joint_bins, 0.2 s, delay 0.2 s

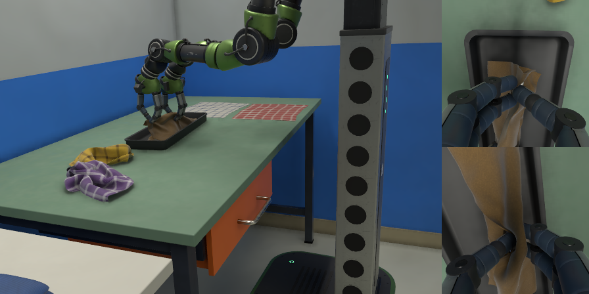R joints -29 14 74 -19 -56 -147, 550 12 873, -5 0 -100, -100 -4 5, 0, tips 0 -6 146, 12 7 148, -12 6 148. L joints -10 5 89 -10 -56 -164, 560 152 897, 0 0 -100, 100 5 0, 0, tips 0 6 145, 12 -6 147, -12 -5 147. Torso joints 762. Base. Camera -269 1350 1204, 41 -87 -28, -91 -42 -5

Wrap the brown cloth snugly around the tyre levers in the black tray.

126 125 132 125 129 131 0 128 128 128 128 128 128 128 128 128 128 121 137 128 126 128 1 128 128 128 128 128 128 128 128 128 128 128 128 128
